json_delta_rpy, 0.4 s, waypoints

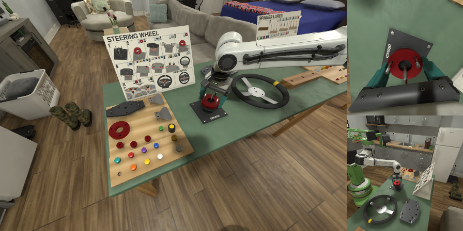R 807 -146 61, -1 0 -100, 87 50 0, 85. Base. Camera 512 166 436, 58 -24 -78, -39 -92 0

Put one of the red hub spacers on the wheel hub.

{"arm": {"position": {"x": -0.6, "y": 0.3, "z": -3.7}, "rotation": {"roll": 0.0, "pitch": -0.2, "yaw": 0.8}, "grip": 1.00}, "base": {"forward": 0.2, "left": -0.2, "turn_left": 0.0}}
